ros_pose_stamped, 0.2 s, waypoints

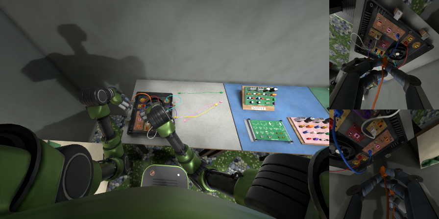R 436 153 207, 25 63 -73, -86 49 14, 0, tips 0 -11 147, 12 10 144, -12 -2 137. L 464 227 244, 17 -47 -87, 90 43 -5, 0, tips 0 9 147, 12 -11 143, -12 1 138. Base. Camera 101 6 802, 52 3 -85, 6 -100 0
right_pose: {position: {x: 0.4359, y: 0.1532, z: 0.2073}, orientation: {x: -0.446, y: 0.817, z: 0.236, w: 0.279}}
right_gripper: {position: 0.0000}
right_thumb: {thumb_x: 0.0000, thumb_y: -0.0107, thumb_z: 0.1466}
right_index: {index_x: 0.0115, index_y: 0.0101, index_z: 0.1444}
right_middle: {middle_x: -0.0115, middle_y: -0.0025, middle_z: 0.1374}
left_pose: {position: {x: 0.4635, y: 0.2275, z: 0.2444}, orientation: {x: 0.510, y: 0.821, z: -0.159, w: 0.204}}
left_gripper: {position: 0.0000}
left_thumb: {thumb_x: 0.0000, thumb_y: 0.0094, thumb_z: 0.1466}
left_index: {index_x: 0.0115, index_y: -0.0110, index_z: 0.1434}
left_middle: {middle_x: -0.0115, middle_y: 0.0013, middle_z: 0.1383}
base: {forward: 0.0000, left: 0.0000, turn_left: 0.000}

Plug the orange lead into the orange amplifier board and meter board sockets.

right_pose: {position: {x: 0.4220, y: 0.1548, z: 0.1319}, orientation: {x: -0.450, y: 0.834, z: 0.224, w: 0.227}}
right_thumb: {thumb_x: 0.0000, thumb_y: 0.0091, thumb_z: 0.1374}
right_index: {index_x: 0.0115, index_y: -0.0151, index_z: 0.1303}
right_middle: {middle_x: -0.0115, middle_y: -0.0052, middle_z: 0.1359}
left_pose: {position: {x: 0.4392, y: 0.2816, z: 0.2228}, orientation: {x: 0.470, y: 0.835, z: -0.190, w: 0.215}}
left_thumb: {thumb_x: 0.0000, thumb_y: -0.0116, thumb_z: 0.1359}
left_index: {index_x: 0.0115, index_y: 0.0117, index_z: 0.1312}
left_middle: {middle_x: -0.0115, middle_y: 0.0052, middle_z: 0.1361}
base: {forward: 0.0000, left: -0.0001, turn_left: 0.000}
